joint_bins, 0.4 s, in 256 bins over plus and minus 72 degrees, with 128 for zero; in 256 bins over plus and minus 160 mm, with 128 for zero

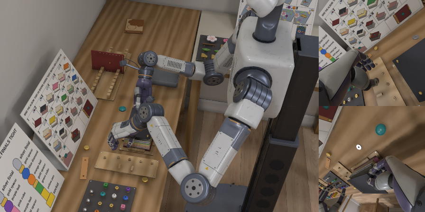R joints 19 13 -19 98 61 -92 111, 485 -9 93, -12 98 -15, 12 -14 -98, 0, tips 16 42 124, 21 55 125, 4 53 125, -12 52 121, -28 51 109. L joints 26 45 -41 122 24 -82 51, 498 201 95, 0 0 -100, -100 0 0, 31, tips 15 -24 125, 21 -70 126, 4 -70 126, -12 -70 122, -28 -72 110. Torso joints 734. Base. Camera 230 1342 1325, 9 -75 -66, -98 -17 6

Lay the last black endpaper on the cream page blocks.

129 128 127 127 127 127 130 0 127 109 136 129 138 132 128 133 130 128 130 128 128 129 128 128 128 128 128 128 128 128 82 128 128 128 128 128 128 128 128 128 128 128 128 128 128 128 128 128 128 128
